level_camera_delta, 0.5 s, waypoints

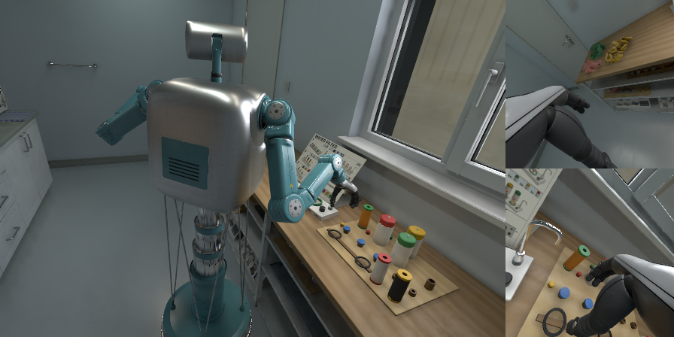R 428 578 927, 0 100 0, 99 0 11, 71, tips 15 4 124, 24 90 125, 7 90 125. L -449 460 1407, 0 100 0, -38 0 -92, 96, tips 15 12 123, 21 -106 124, 4 -106 125. Base. Camera 741, 4 43 90, 100 -8 0

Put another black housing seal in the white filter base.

R556600330500563500501t500499500i500500500m500500500 L500500500500500500500 B500500500
